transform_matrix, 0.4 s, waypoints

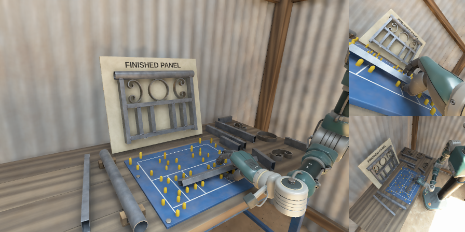R 412 -56 38, 59 -48 -64, 50 -40 77, 28, tips 15 25 124, 23 68 125, 6 68 126, -10 40 66, -21 39 60. Base. Camera 354 538 400, 37 -88 -30, -92 -39 3
matrix: 0.631 0.498 0.595 0.412 0.776 -0.405 -0.483 -0.056 0.000 0.766 -0.642 0.038; gripper: 0.028; thumb: 0.015 0.025 0.124; index: 0.023 0.068 0.125; middle: 0.006 0.068 0.126; ring: -0.010 0.040 0.066; little: -0.021 0.039 0.060
base: 0.000 0.000 0.000

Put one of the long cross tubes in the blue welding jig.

matrix: 0.632 0.501 0.592 0.412 0.775 -0.410 -0.480 -0.056 0.002 0.762 -0.648 0.038; gripper: 0.017; thumb: 0.015 0.028 0.124; index: 0.023 0.061 0.125; middle: 0.006 0.060 0.126; little: -0.021 0.039 0.059
